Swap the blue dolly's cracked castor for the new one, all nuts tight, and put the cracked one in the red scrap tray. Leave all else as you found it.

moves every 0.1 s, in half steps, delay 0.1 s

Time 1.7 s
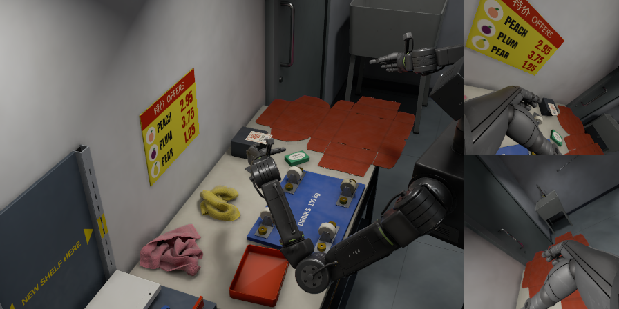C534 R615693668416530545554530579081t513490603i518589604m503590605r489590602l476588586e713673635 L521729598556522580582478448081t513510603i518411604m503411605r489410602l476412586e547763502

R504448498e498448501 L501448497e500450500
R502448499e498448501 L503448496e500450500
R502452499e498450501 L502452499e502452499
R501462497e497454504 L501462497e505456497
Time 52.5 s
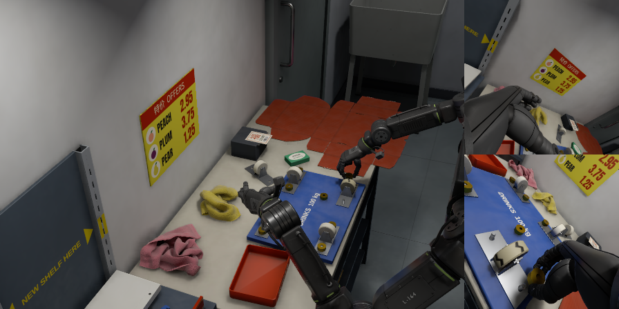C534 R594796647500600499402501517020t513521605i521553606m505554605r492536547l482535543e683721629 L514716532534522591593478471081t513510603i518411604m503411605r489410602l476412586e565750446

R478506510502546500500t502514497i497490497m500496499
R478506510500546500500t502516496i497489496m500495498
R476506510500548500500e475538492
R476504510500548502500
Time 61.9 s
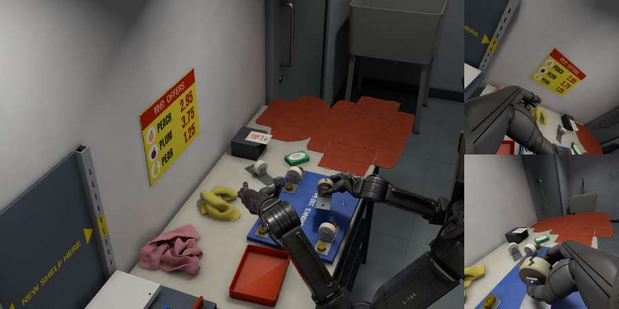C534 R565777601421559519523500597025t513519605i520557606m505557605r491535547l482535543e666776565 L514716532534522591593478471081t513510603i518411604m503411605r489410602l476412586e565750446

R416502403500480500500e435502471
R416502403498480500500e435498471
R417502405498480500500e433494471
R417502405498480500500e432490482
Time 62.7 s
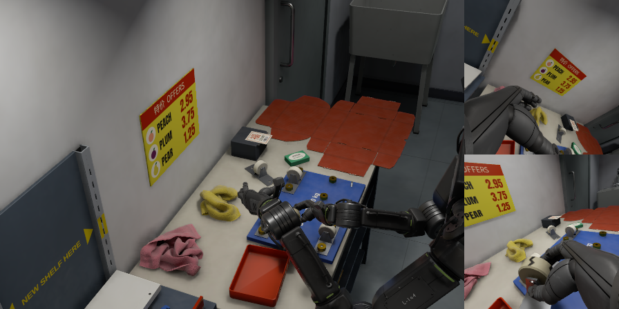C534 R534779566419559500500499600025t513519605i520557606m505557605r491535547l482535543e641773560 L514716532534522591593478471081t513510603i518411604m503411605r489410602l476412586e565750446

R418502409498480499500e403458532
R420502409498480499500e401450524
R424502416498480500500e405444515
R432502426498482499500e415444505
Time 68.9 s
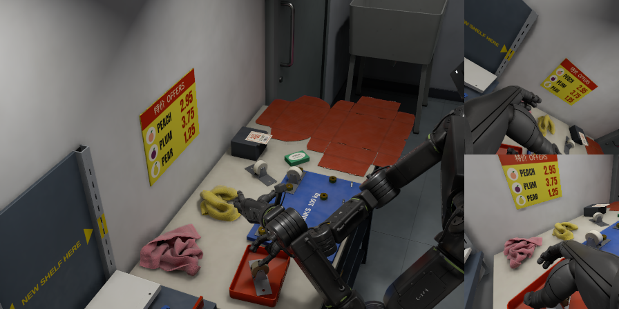C534 R509782532424559472466500594048t513508605i520569606m506570605r491534555l482533550e598757578 L510716522516523596597478489081t513510603i518411604m503411605r489410602l476412586e577750447

B516469556
B512476543
B507485527
hold
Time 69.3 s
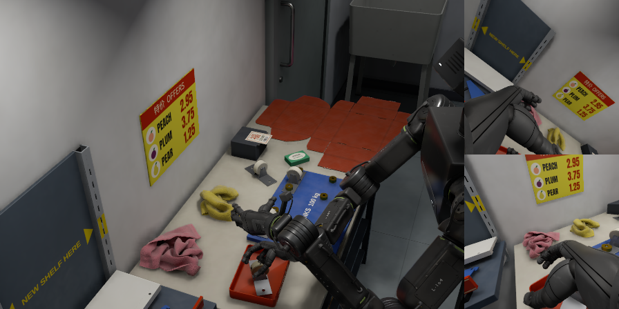C534 R504782522429559461452500588048t513508605i520569606m506570605r491534555l482533550e588757581 L507717513502522597597478503081t513510603i518411604m503411605r489410602l476412586e585750448

hold
hold
hold
hold
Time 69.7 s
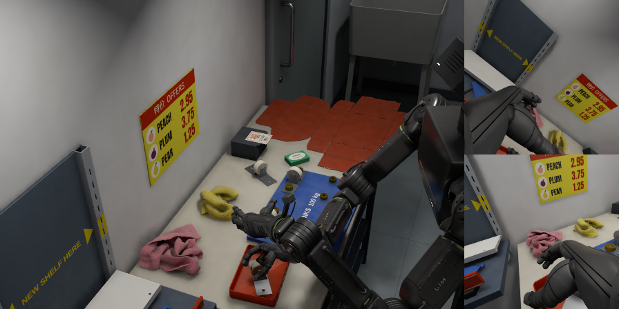C534 R505781521429559461451500587048t513508605i520569606m506570605r491534555l482533550e588757581 L508716511501522598597478504081t513510603i518411604m503411605r489410602l476412586e585750448

hold
hold
hold
hold
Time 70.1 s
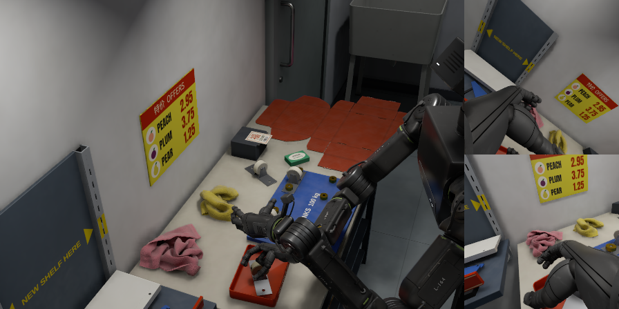C534 R505782521429559460451500587048t513508605i520569606m506570605r491534555l482533550e588757581 L508716512501522597597478504081t513510603i518411604m503411605r489410602l476412586e585750448

hold
hold
R504498515e509508507
R507498531e522520516
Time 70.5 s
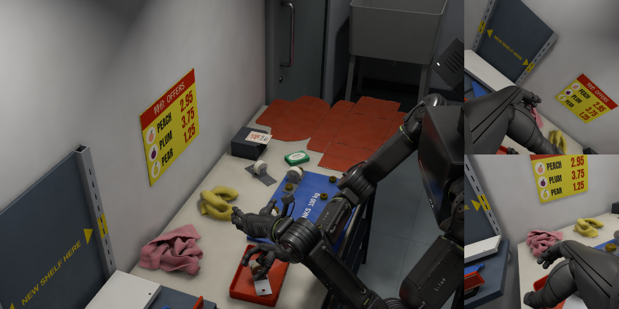C534 R505781522429559460451500587048t513508605i520569606m506570605r491534555l482533550e588757582 L507716511501522597597478504081t513510603i518411604m503411605r489410602l476412586e585750448

R512500558500498500500e538532536
R515500582e542534559
R517500604e539526585
R520500619500498502500e540518599
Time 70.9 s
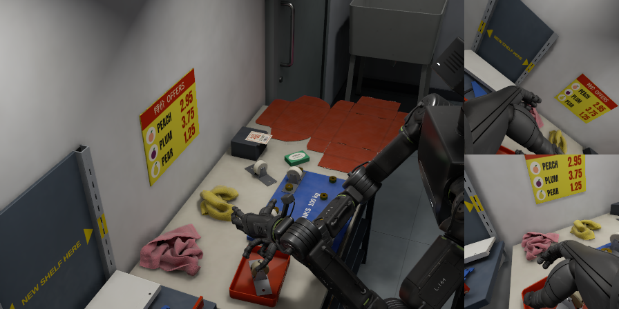C534 R507782537430559460450500587048t513508605i520569606m506570605r491534555l482533550e595762591 L508716511501522597597478504081t513510603i518411604m503411605r489410602l476412586e585750448

R519500625e552518596
R521500627500498502500
R523502627500498500500
R523502627
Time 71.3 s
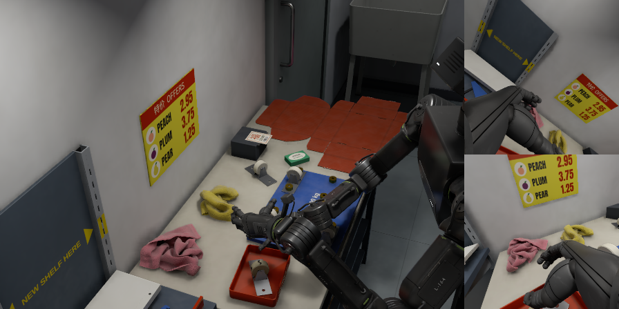C534 R510782556430559459449500586048t513508605i520569606m505570605r491534555l482533550e604765608 L508716512501522597597478504081t513510603i518411604m503411605r489410602l476412586e585750448

R521502627500498502500e548478602
R521500625500498502500e548468602
R521500627500496502500e548460600
R521500625e548456594
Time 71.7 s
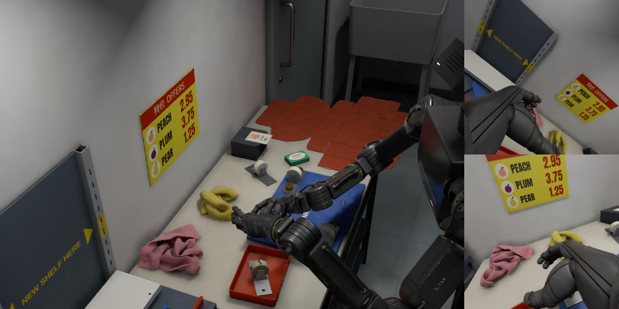C534 R514782578431558457447500585048t513508605i520569606m505570605r491534555l482533550e613760626 L508716512501522597597478504081t513510603i518411604m503411605r489410602l476412586e585750448

R521500625500498500500e549452588
R521500625500498500500e548446581
R523502625e548442575
R521500627500498500500e547438569
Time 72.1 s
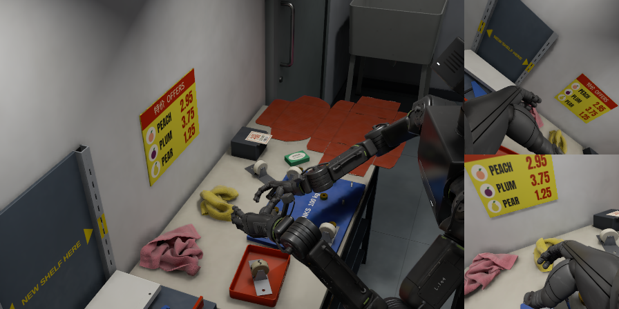C534 R517783600431558456446500584048t513508605i520569606m505570605r491534555l482533550e622751641 L508716512501522597597478504081t513510603i518411604m503411605r489410602l476412586e585750448

R521500627500498500500e546436561
R521500625e542436555
R523500625500498500500e537436548
R523500625500498500500e534440540
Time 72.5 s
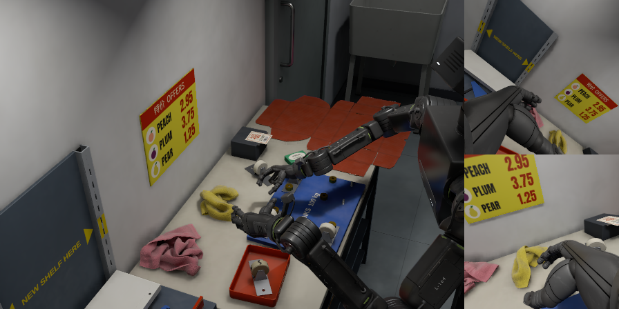C534 R521783622432558455445500583048t513508605i520569606m505570605r491534555l482533550e630739652 L508716512501522597597478504081t513510603i518411604m503411605r489410602l476412586e585750448

R523500625500498500500e531444533
R521500625500498502500e525450527
R521500625500498502500e520460520
R521500625500498500500e519472514
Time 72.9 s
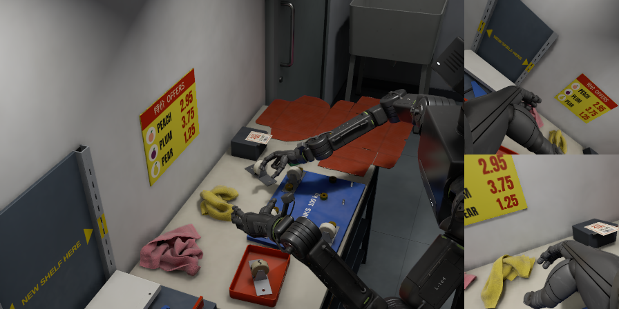C534 R524783644432557453443500582048t513508605i520569606m505570605r491534555l482533550e635730657 L508716512501522597597478504081t513510603i518411604m503411605r489410602l476412586e585750448

R523500625502498500500
R523500623502498500500
R521502621502498500500
R520508613500498500500
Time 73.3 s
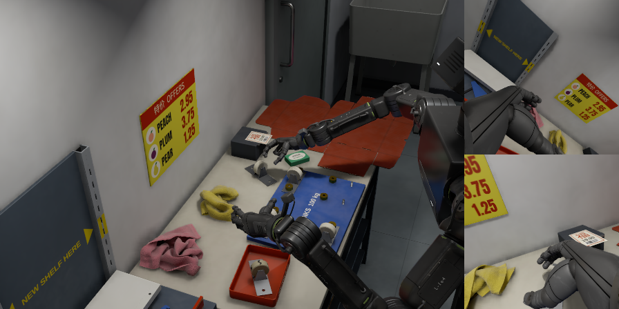C534 R528784669434557452442500581048t513508605i520569606m505570605r491534555l482533550e637727658 L508716512501522597597478504081t513510603i518411604m503411605r489410602l476412586e584751448

R518520594
R515528572
R510532543
R506528521
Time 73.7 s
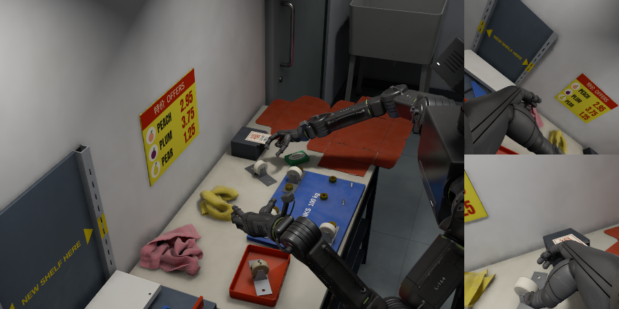C534 R530789681434557451441500581048t513508605i520569606m505570605r491534555l482533550e633729657 L508716512501523597597478504081t513510603i518411604m503411605r489410602l476412586e584751448

R503520506
hold
hold
hold
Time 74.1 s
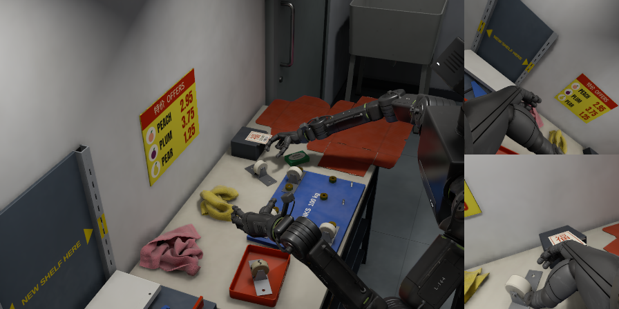C534 R530791682434557452441500581048t513508605i520569606m505570605r491534555l482533550e632731656 L508716512501522597597478504081t513510603i518411604m503411605r489410602l476412586e584751448

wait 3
R503496494
hold
R503496494
hold
hold
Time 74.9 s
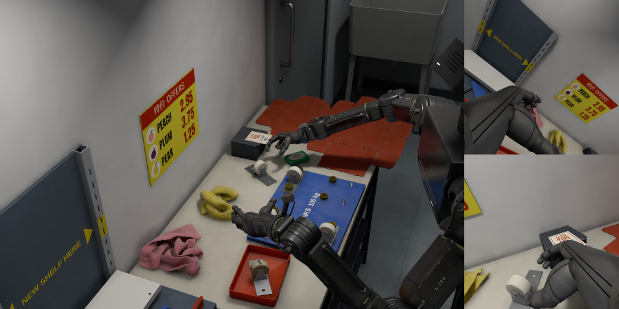C534 R530791681434557452442500581048t513508605i520569606m505570605r491534555l482533550e633731656 L508716512501522597597478504081t513510603i518411604m503411605r489410602l476412586e585751448

hold
R497504494
R489512489
R478522480
R467532474
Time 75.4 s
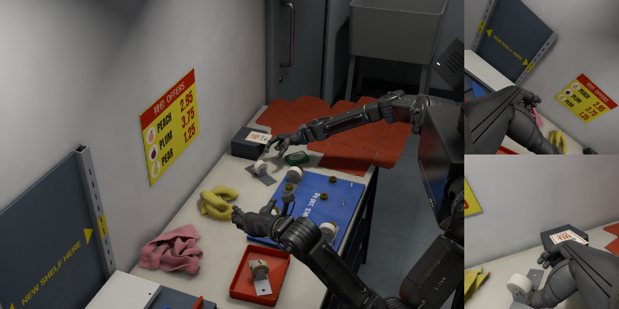C534 R528793680434557452441500581048t513508605i520569606m505570605r491534555l482533550e631733655 L508716512501522597597478504081t513510603i518411604m503411605r489410602l476412586e584751448

R461540470
R459544468
R463542470
R471538473
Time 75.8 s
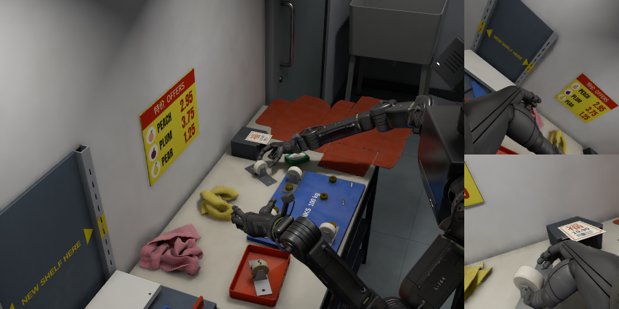C534 R520802674434557452441500581048t513508605i520569606m505570605r491534555l482533550e623740650 L508716512501522597597478504081t513510603i518411604m503411605r489410602l476412586e584751448

R480526482
R487516487
R495506493
hold
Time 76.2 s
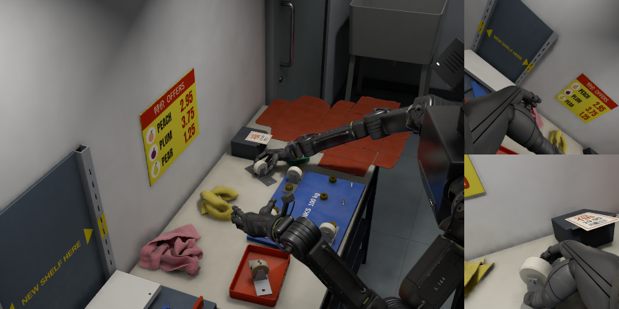C534 R518805672434557452441500581048t513508605i520569606m505570605r491534555l482533550e619743646 L508716512501522597597478504081t513510603i518411604m503411605r489410602l476412586e585751448

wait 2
Rt499504500i500496500m500495500
hold
Ri500495500m500495500
R504496500t500504500i500494500m500495500
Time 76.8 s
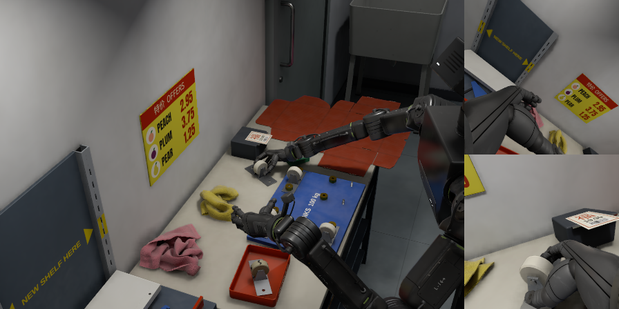C534 R518805672434557452441500581042t512511605i520566606m505565605r491534555l482533550e618743646 L508716512501522597597478504081t513510603i518411604m503411605r489410602l476412586e585751448

Rt500504500i500494500m500495500
Rt500504500i500494500m500495500
R502498498t500505500i500493500m500495500
Rt500506500i500498500m500495500
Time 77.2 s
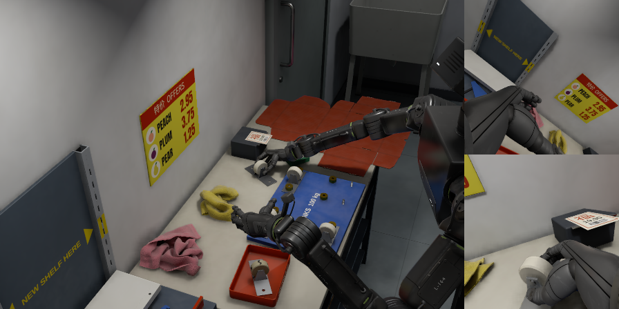C534 R518805673434557452441500581031t512516605i520559606m505559605r491534555l482533550e619743646 L508716512501522597597478504081t513510603i518411604m503411605r489410602l476412586e585751448

Rt500501500m500494500
Rt501510498i499493498m500496498r500500499
Rt501519495i498488497m499493497r500500497l501500498
Rt502527491i498486496m499490495
R502492498t502525492l501500498
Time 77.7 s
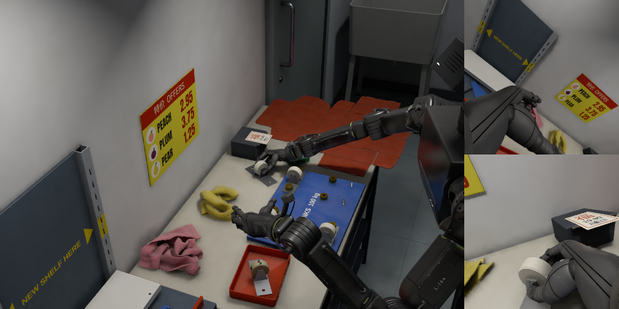C534 R518805672434557452441500581026t512518605i520556606m505557605r491534554l482533549e619743646 L508716512501522597597478504081t513510603i518411604m503411605r489410602l476412586e585751448

R502484498m500489495r500500498l501500498
R502466498r500500498
R502444498r500500498l500500498
R502418498
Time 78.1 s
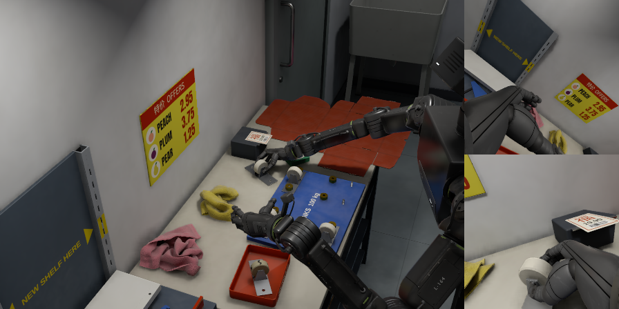C534 R518802673434557452442500581025t511519605i520556606m506557605r492534551l483533547e621740649 L507716512501522597597478504081t513510603i518411604m503411605r489410602l476412586e585751448

R502400498t504524492m499489496r500500498l500500498
R504392498
R504396498
R506416499r500501498l500501499
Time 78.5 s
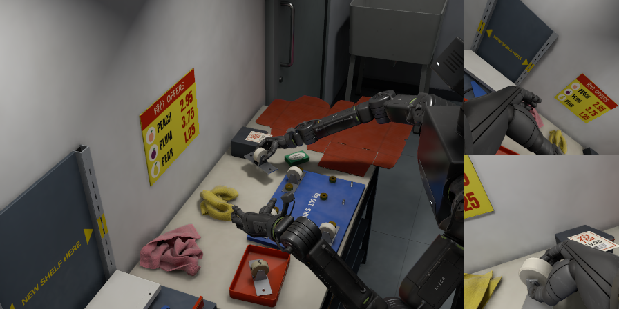C534 R518785672434557452442500581025t511519604i520556606m505557605r492534549l482533545e625726657 L508716512501522597597478504081t513510603i518411604m503411605r489410602l476412586e585751448

R506440499
R504466498
hold
hold
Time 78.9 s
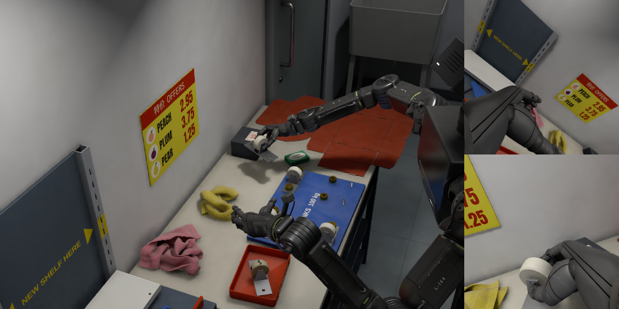C534 R518776673434558452442500581025t511519604i520556606m505557605r492534548l482534544e626719660 L508716512501522597597478504081t513510603i518411604m503411605r489410602l476412586e585751448

hold
B500501500
B498509500
B495524500
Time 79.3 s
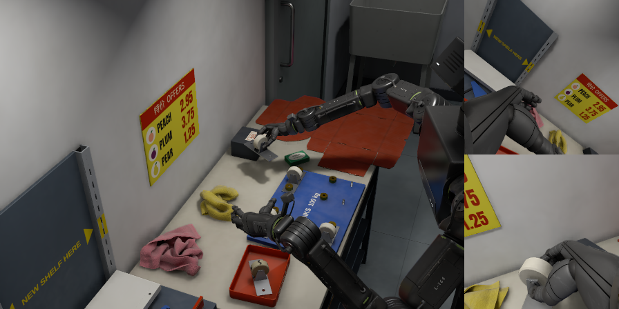C534 R518776672434557452442500581025t511519604i520556606m505557605r492534548l482534544e627719658 L508716512501523597597478504081t513510603i518411604m503411605r489410602l476412586e585751447

B491539500
B489548501
Rt505524493r500501499l500501499 B489551501
B490547501
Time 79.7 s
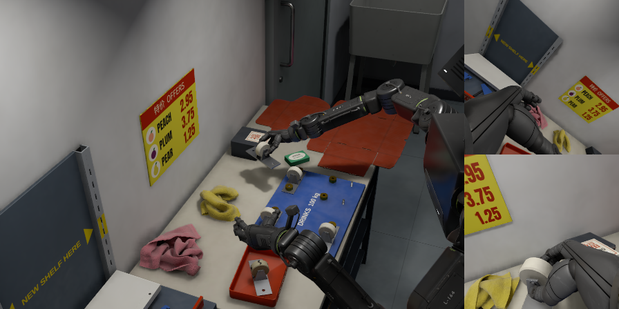C534 R521775651434558452441500581025t512519604i520556606m505557605r492535547l482534543e629718640 L511716490501522598597478504081t513510603i518411604m503411605r489410602l476412586e588751427

B492536500
B495520500
hold
hold
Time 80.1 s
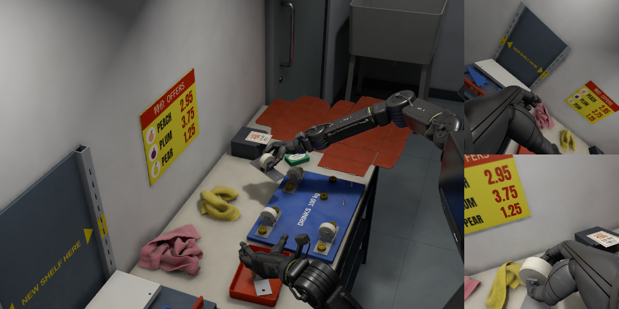C534 R522775640434558452441500581026t512518604i520556606m505557605r492535547l482535543e630719629 L512717479501522598597478504081t513510603i518411604m503411605r489410602l476412586e589751417

hold
hold
hold
hold
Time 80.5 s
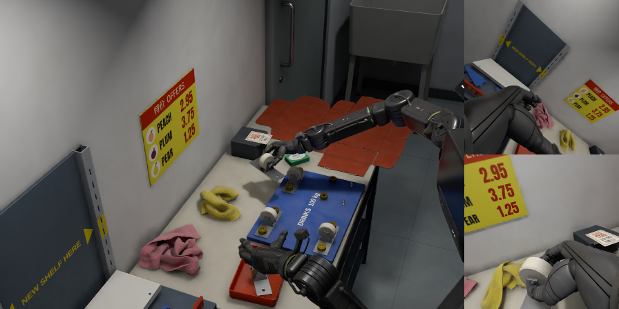C534 R522776643434557452441500581026t512518604i520556606m505557605r492535547l482535543e631719629 L512716482501523597597478504081t513510603i518411604m503411605r489410602l476412586e589751417

R504496496
hold
hold
hold
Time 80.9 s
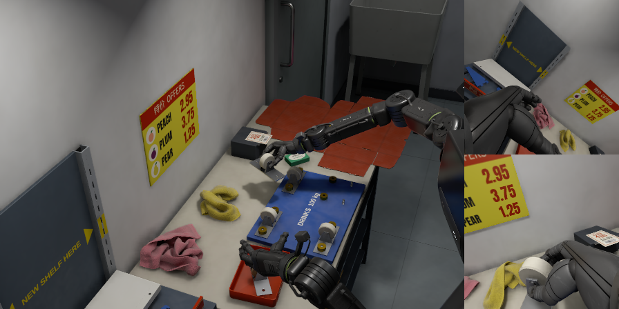C534 R522776642434557452441500581026t512518604i520556606m505557605r492535547l482535543e631719629 L512716481501523597597478504081t513510603i518411604m503411605r489410602l476412586e589751417

hold
R517496494500504500500
R533498491500510500500
R556500488500520500500
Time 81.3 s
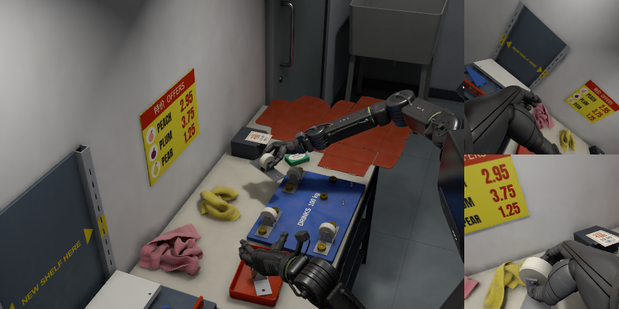C534 R523776642433557453442500582026t512518604i520556606m505557605r492535547l482535543e633719630 L512716481501522597597478504081t513510603i518411604m503411605r489410602l476412586e589751417

R574500484500526500500
R582498483500528500500
R578494482500528500500e553470508
R571496479500526500500e546476505
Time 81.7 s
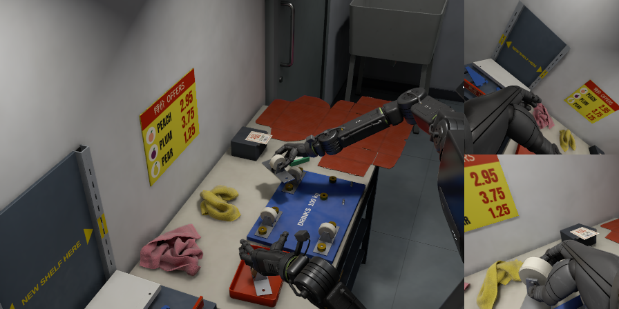C534 R537776640426558465457501590026t512518604i520556606m505557605r492535547l482535543e644715631 L512716481501522597597478504081t513510603i518411604m503411605r489410602l476412586e589751417

R571498479500526500500e546486501
R581500479500530500500e565510493
R595498478500534500500e593544478
R611498480500540500500e619572459
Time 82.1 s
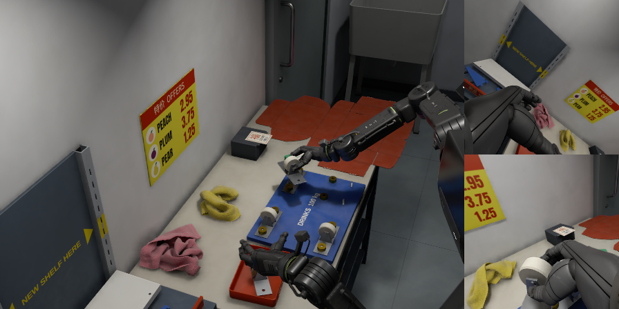C534 R547777637422558476471501596026t513518604i520556606m505557605r492535547l482535543e655716630 L512716481501522597597478504081t513510603i518411604m503411605r489410602l476412586e589751417

R621496479502544500500t502524493r500501500e629590437
R625498477502546498500e628604413
R626500473500546498500e620610390
R622502471500546500500e611610367
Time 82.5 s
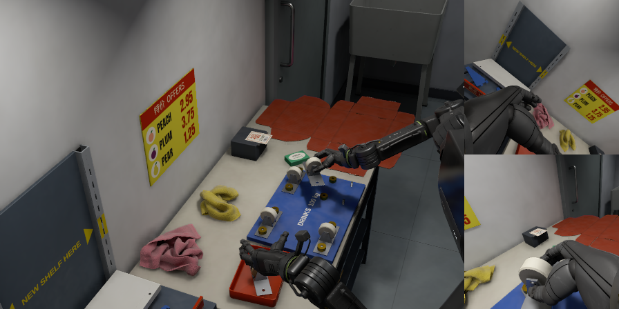C534 R570777634419559500501500600026t511518604i520556606m505557605r492536547l482535543e678732617 L512716481501522597597478504081t513510603i518411604m503411605r489410602l476412586e589751418

R620502469500546500500e597604347
R618504470500546500500e579588342
R616506470498546500500e565570340
R601518473498540500500t505525493e547548360
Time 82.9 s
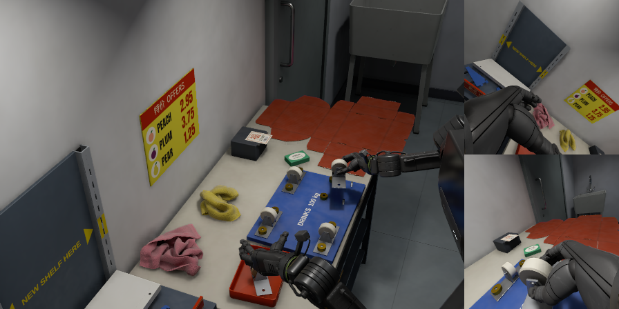C534 R589777631422559520525500597026t511518604i520556606m505557605r492536547l482535543e693747591 L512716481501522597597478504081t513510603i518411604m503411605r489410602l476412586e589751418

R583532477500532500500e531536379
R554550484500522500500
R531562489
R513558493
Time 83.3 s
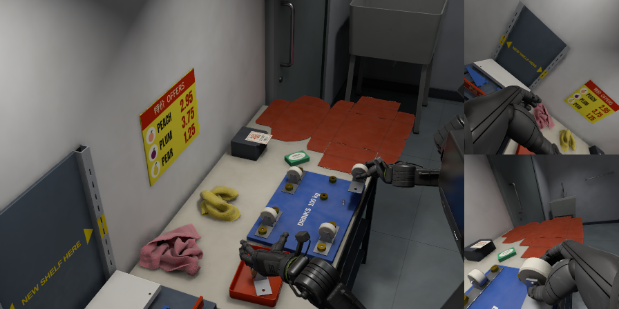C534 R603783628427559534542500591026t512518605i520556606m505557605r492536547l482535543e697753574 L512716481501522597597478504081t513510603i518411604m503411605r489410602l476412586e589751418

R506546497
R502526498
R502512498
R502502498
